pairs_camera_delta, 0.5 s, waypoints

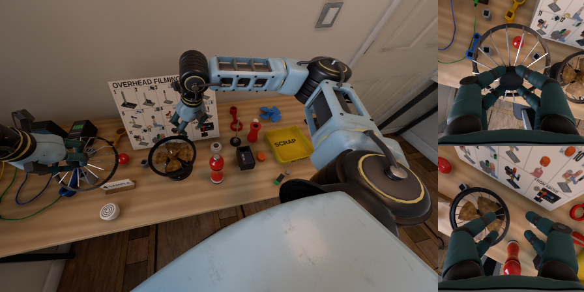R -106 -75 522, -23 40 89, 75 -51 42, 46, tips 18 -31 131, 19 31 131, -19 31 131, -19 -31 131. L -399 37 401, -17 27 95, 90 -35 26, 13, tips 20 14 129, 19 -15 130, -19 -16 130, -19 16 130. Base. Head -31 54. Camera 1386, 0 -58 -81

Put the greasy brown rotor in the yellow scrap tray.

R: position x=-83 y=+69 z=-5 rotation rx=+5.1 ry=-10.8 rz=-12.0 grip=-1 thumb thumb_x=+0 thumb_y=+0 thumb_z=+0 index index_x=+0 index_y=+0 index_z=+0 middle middle_x=+0 middle_y=+0 middle_z=+0 ring ring_x=+0 ring_y=+0 ring_z=+0 | L: position x=-1 y=+0 z=+0 rotation rx=+0.1 ry=+0.1 rz=+0.0 grip=-13 thumb thumb_x=-2 thumb_y=-21 thumb_z=-11 index index_x=+0 index_y=+34 index_z=-21 middle middle_x=+0 middle_y=+35 middle_z=-22 ring ring_x=+0 ring_y=-35 ring_z=-21 | base forward=+0 left=+0 turn_left=+0.0
